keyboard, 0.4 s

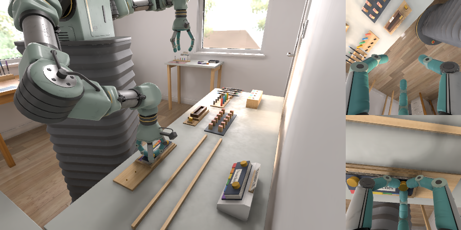R -90 433 554, -1 100 1, -82 0 -58, 15, tips 0 -16 132, 14 8 132, -13 8 132. L 43 106 1058, 1 100 0, -71 0 -70, 75, tips 0 46 146, 39 -23 146, -39 -23 146. Base. Camera 460, -1 43 90, 100 3 0

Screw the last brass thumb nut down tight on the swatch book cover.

R> k1 e48 x15 L> x1
